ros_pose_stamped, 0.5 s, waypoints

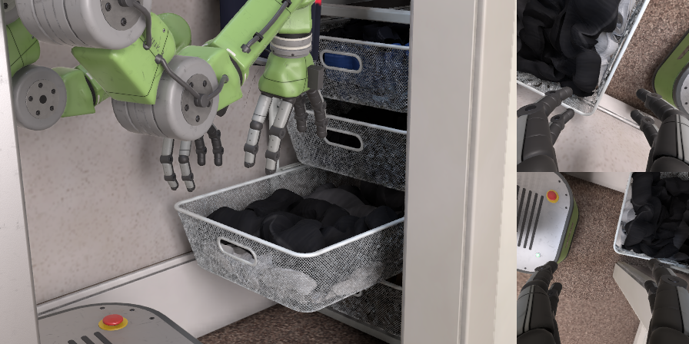R 379 -38 548, 7 18 -98, 92 36 13, 126, tips 18 -74 147, 18 74 147, -18 74 147, -18 -74 147. L 394 270 429, 17 -1 -99, -85 -50 -14, 93, tips 18 56 147, 18 -53 147, -18 -53 147, -18 52 147. Camera -368 -1058 897, 54 79 -30, 82 -57 -2
right_pose: {position: {x: 0.3789, y: -0.0376, z: 0.5484}, orientation: {x: -0.560, y: -0.823, z: -0.095, w: 0.020}}
right_gripper: {position: 0.1261}
right_thumb: {thumb_x: 0.0184, thumb_y: -0.0738, thumb_z: 0.1467}
right_index: {index_x: 0.0184, index_y: 0.0736, index_z: 0.1467}
right_middle: {middle_x: -0.0184, middle_y: 0.0736, middle_z: 0.1467}
right_ring: {ring_x: -0.0184, ring_y: -0.0736, ring_z: 0.1467}
left_pose: {position: {x: 0.3944, y: 0.2700, z: 0.4288}, orientation: {x: -0.864, y: 0.496, z: -0.076, w: 0.040}}
left_gripper: {position: 0.0929}
left_thumb: {thumb_x: 0.0184, thumb_y: 0.0564, thumb_z: 0.1470}
left_index: {index_x: 0.0184, index_y: -0.0525, index_z: 0.1469}
left_middle: {middle_x: -0.0184, middle_y: -0.0525, middle_z: 0.1469}
left_ring: {ring_x: -0.0184, ring_y: 0.0525, ring_z: 0.1469}

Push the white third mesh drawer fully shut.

right_pose: {position: {x: 0.3788, y: -0.0375, z: 0.5481}, orientation: {x: -0.560, y: -0.823, z: -0.095, w: 0.020}}
left_pose: {position: {x: 0.4163, y: 0.1919, z: 0.3940}, orientation: {x: -0.792, y: 0.585, z: -0.142, w: 0.105}}
left_gripper: {position: 0.0588}
left_thumb: {thumb_x: 0.0184, thumb_y: 0.0411, thumb_z: 0.1470}
left_index: {index_x: 0.0184, index_y: -0.0318, index_z: 0.1469}
left_middle: {middle_x: -0.0184, middle_y: -0.0318, middle_z: 0.1469}
left_ring: {ring_x: -0.0184, ring_y: 0.0318, ring_z: 0.1469}
